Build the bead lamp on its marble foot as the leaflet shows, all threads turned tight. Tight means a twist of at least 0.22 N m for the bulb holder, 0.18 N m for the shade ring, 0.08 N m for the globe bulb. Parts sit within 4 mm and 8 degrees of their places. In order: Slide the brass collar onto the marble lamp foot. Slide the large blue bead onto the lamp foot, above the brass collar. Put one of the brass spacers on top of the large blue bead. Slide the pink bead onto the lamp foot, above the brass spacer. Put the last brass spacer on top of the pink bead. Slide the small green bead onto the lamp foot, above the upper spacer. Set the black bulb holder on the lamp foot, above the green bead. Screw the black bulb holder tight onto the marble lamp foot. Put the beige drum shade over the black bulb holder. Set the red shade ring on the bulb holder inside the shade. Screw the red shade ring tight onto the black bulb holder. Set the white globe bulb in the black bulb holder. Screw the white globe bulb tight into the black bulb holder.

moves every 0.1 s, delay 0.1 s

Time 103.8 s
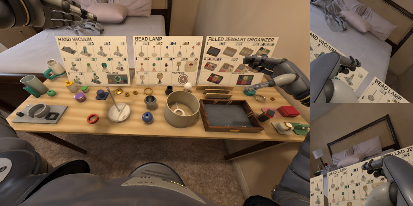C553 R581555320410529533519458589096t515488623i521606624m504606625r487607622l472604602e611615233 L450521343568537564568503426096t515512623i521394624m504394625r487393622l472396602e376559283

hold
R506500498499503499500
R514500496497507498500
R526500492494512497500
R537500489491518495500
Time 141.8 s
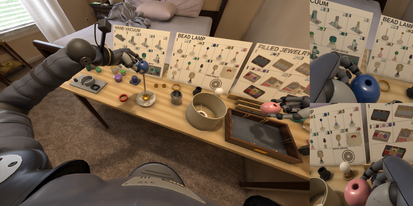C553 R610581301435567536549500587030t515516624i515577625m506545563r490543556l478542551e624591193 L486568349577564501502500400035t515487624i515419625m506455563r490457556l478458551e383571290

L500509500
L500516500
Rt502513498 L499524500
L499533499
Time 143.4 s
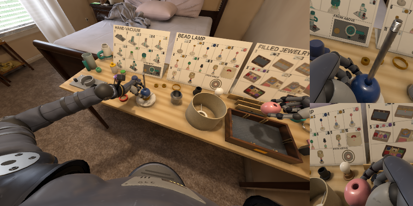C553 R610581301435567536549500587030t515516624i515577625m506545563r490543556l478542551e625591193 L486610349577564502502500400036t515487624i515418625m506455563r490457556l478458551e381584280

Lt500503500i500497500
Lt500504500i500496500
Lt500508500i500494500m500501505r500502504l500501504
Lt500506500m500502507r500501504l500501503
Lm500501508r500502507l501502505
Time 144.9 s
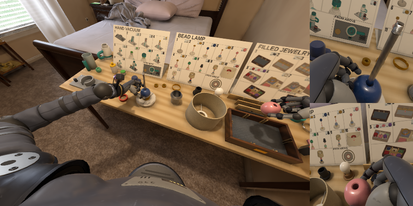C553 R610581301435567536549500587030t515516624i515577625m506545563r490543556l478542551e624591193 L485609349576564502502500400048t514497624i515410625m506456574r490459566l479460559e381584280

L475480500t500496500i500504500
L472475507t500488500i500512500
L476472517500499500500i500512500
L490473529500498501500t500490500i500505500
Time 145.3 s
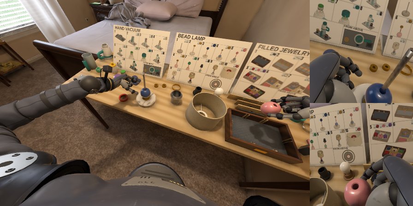C553 R610581301435567536549500587030t515516624i515577625m506545563r490543556l478542551e625591193 L474600351576564502503500400037t514490625i515418625m506456574r490459566l479461560e375574276

L506476538499497502500t500498500i500503500
L517478542498496504500t500498500i500502500
L523479540497495506500t500501500
L530483533497497509500t501494499i501507499m500500499r500500499l500500498e541500547
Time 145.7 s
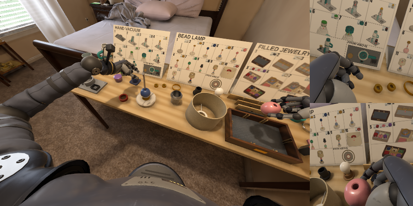C553 R610581301435567536549500587030t515516624i515577625m506545563r490543556l478542551e625591193 L477589367574568504507498400030t514484625i515423625m506456574r490459566l479461560e382575286

L536491527497500511500t501498500i501503500m501500500r500501500l500500499e543495544
L537510520500505510500i500499500m500500501r500500501e538501532
L534529514502510506500t500502500m500500501l500500501e530509519
L528540510503513503500
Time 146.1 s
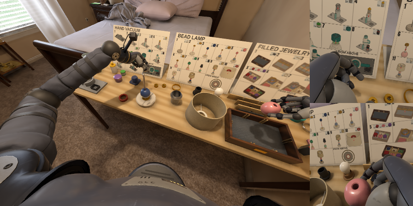C553 R610581301435567536549500587030t515516624i515577625m506545563r490543556l478542551e624591193 L492590378563577499503496400026t515482624i516425625m506456575r490460566l478461559e399575304

L522544508503512502500
L517546506502509501500
L512544504502507500500
L506534502
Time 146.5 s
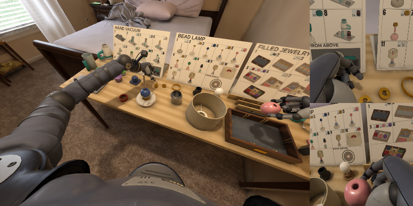C553 R610581301435567536549500587030t515516624i515577625m506545563r490543556l478542551e624591193 L501609381560579491487499401028t515483624i515424625m506456575r490459566l478461560e408582308

L502522500501501499500
L500511500
hold
hold
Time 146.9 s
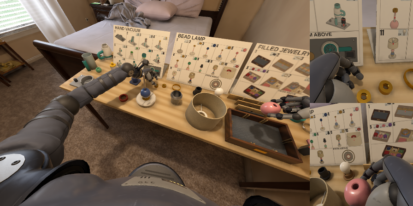C553 R610581301435567536549500587030t515516624i515577625m506545563r490543556l478542551e624591193 L502617381561579491485500401028t515483624i515424625m506456575r490459566l478461560e410587306

hold
L500505499
L500511499
L500515499
L500514499
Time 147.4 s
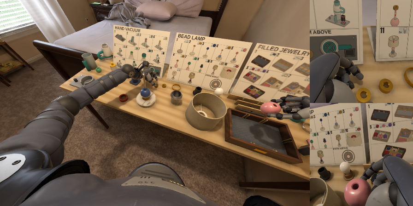C553 R610581301435567536549500587030t515516624i515577625m506545563r490543556l478542551e624591193 L502620381561579491485500401028t515483624i515424625m506456575r490459566l478461560e410588306

L500512499
L500508500
L500504500
L500501500
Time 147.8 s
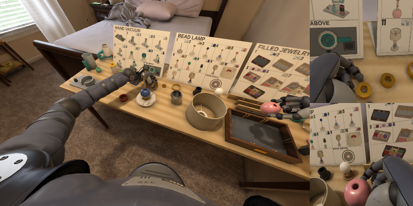C553 R610581301435567536549500587030t515516624i515577625m506545563r490543556l478542551e624591193 L502625381561579491485500401028t515483624i515424625m506456575r490459566l478461560e411591305

Lt500495500i500504500
hold
Lt500495500i500504500
Lt500496500i500504500
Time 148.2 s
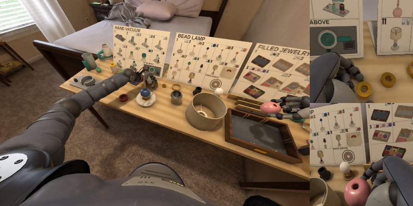C553 R610581301435567536549500587030t515516624i515577625m506545563r490543556l478542551e624591193 L502625381561579491485500401023t515480624i515427625m506456575r490459566l478461560e411591305

Lt500497500i500504500
Lt500497500i500504500
Lt500497500i500504500
Lt500497500i500504500
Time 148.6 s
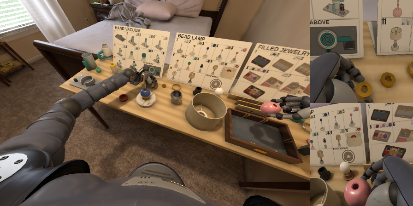C553 R610581301435567536549500587030t515516624i515577625m506545563r490543556l478542551e624591193 L502625381561579491485500401017t515476624i515431625m506456575r490459566l478461560e411591305

Lt500496500i500502500
Lt500497499i500503499m500500499r500500499
Rt500513498 Lt500493498i500507498m500500497r500500497l501499498
Lt500490497i501511497
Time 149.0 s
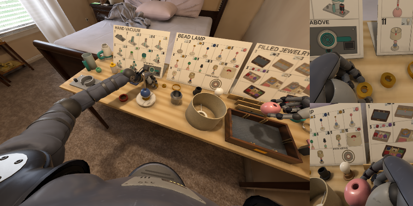C553 R610581301435567536549500587030t515516624i515577625m506545563r490543556l478542551e624591193 L502625381561579491485500401015t515474624i515432626m506456574r490459566l478461560e411591305

Lm500500497r500500497l501499497
Lt501490498i502511498m500500497r500500497
Lm500500497r500500497l500500498
Lm500500497r500500497l500500498
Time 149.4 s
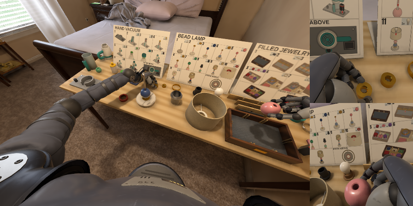C553 R610581301435567536549500587030t514516624i515577625m506545563r490543556l478542551e624591193 L502625381561579491485500401013t515473624i515433625m506456571r490459563l479460557e411591305

Li501510497m500500497r500500497l500500498
L500499500
L500493500m500500497r500499497l500499498
L500485500e497491504
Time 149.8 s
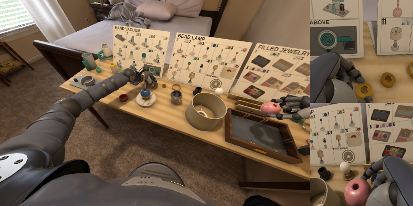C553 R610581301435567536549500587030t514516624i515577625m506545563r490543556l478542551e624591193 L502625381561579491485500401014t515474624i515434625m507456567r490460559l479460554e411591305

L499474499m500500497l500499498
L499465499m500499498r499499499l500499498
L499455496500499500500
Rt503513498 L498449493500498500500
